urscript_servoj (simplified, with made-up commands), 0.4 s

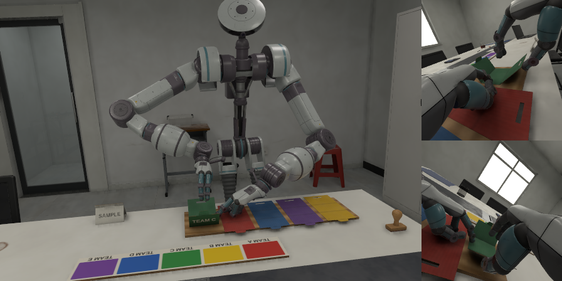R joints 33 67 -83 129 -36 -76 109, 449 -293 81, 47 -10 -88, 86 -18 48, 56, tips 22 20 153, 30 97 155, 6 98 154. L joints 35 21 -63 93 55 -33 -3, 497 -197 -6, -13 -42 -90, -58 76 -27, 0, tips 44 -96 117, 40 -136 150, 7 -50 81. Torso joints 555. Base. Camera 1549 -427 564, -97 15 -21, 16 99 -6
right: servoj([0.5799, 1.1779, -1.4433, 2.2534, -0.6305, -1.3300, 1.9079])
right: rq_move(134)
right: set_thumb([0.022, 0.020, 0.153])
right: set_index([0.030, 0.097, 0.155])
right: set_middle([0.006, 0.098, 0.154])
left: servoj([0.6192, 0.3746, -1.1043, 1.6147, 0.9609, -0.5724, -0.0573])
left: rq_move(255)
left: set_thumb([0.044, -0.096, 0.117])
left: set_index([0.040, -0.136, 0.150])
left: set_middle([0.007, -0.050, 0.081])
set_torso([0.555])
set_base([0.000, 0.000, 0.0000])

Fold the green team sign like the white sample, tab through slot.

right: servoj([0.7258, 1.2230, -1.4014, 2.2583, -0.2513, -1.1937, 1.7566])
right: rq_move(137)
right: set_thumb([0.023, 0.022, 0.153])
right: set_middle([0.006, 0.097, 0.154])
left: servoj([0.6240, 0.3650, -1.1104, 1.5997, 0.9480, -0.6003, -0.0449])
left: set_index([0.038, -0.125, 0.153])
left: set_middle([0.007, -0.050, 0.080])
set_base([0.000, 0.000, -0.0003])
